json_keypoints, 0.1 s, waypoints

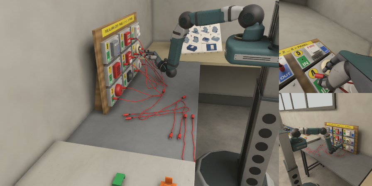R 686 -145 1008, 89 36 26, 26 -90 35, 11, tips 15 29 125, 15 66 126, 7 44 74. Base. Camera 155 1236 1442, 34 -83 -45, -93 -36 -4
{"arm": {"points": [578.6, -188.4, 975.8, 681.9, -131.1, 1002.1, 690.0, -159.1, 1013.1], "thumb": [15.0, 28.6, 124.6], "index": [15.3, 65.7, 125.7], "middle": [6.6, 43.8, 74.2]}, "base": [0.0, 0.0, 0.000]}

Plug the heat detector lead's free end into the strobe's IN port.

{"arm": {"points": [588.5, -185.8, 977.0, 691.5, -127.9, 1003.4, 699.8, -156.3, 1014.4], "thumb": [15.0, 27.7, 124.6], "middle": [6.6, 43.8, 74.1]}, "base": [0.2, 0.0, 0.001]}
